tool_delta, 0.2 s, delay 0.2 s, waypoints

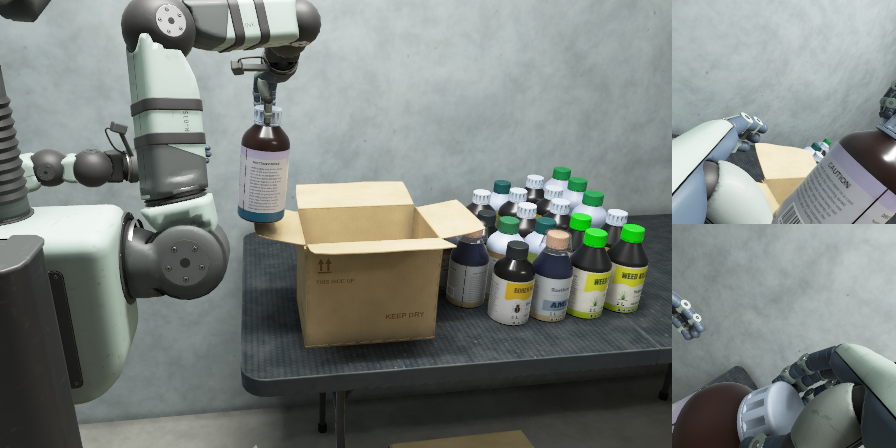R -137 214 1087, -8 98 19, -32 -20 92, 45, tips 14 9 105, 19 65 105, 4 69 105, -10 65 102. L -263 306 1076, 99 8 -10, -10 -1 -99, 81, tips 13 31 89, 17 -110 90, 3 -111 91, -11 -111 88. Camera 729, 1 38 93, 100 -1 0

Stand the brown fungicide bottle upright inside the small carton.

R412503493501493532486t502542485i498475493m500485496r501493498 L496525453500500500500t500501500i500500500m500500500r500500500
